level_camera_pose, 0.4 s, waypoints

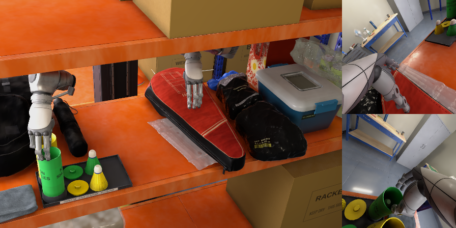R -347 863 1066, 0 100 -7, 3 -7 -100, 51, tips 13 16 134, 26 83 136, 7 83 135, -11 44 70. L 117 877 1454, 0 100 0, -15 0 99, 104, tips 9 10 133, 25 -112 135, 6 -113 135, -11 -113 131. Base. Camera 1064, 3 55 83, 100 -5 0
R413716517500600493503493400051t500500500i500500500m500500500r500500500 L529719613500600500485500599104t500500500i500500500m500500500r500500500 B500500500

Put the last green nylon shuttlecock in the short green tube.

R413713517500600493503493400051r500500501
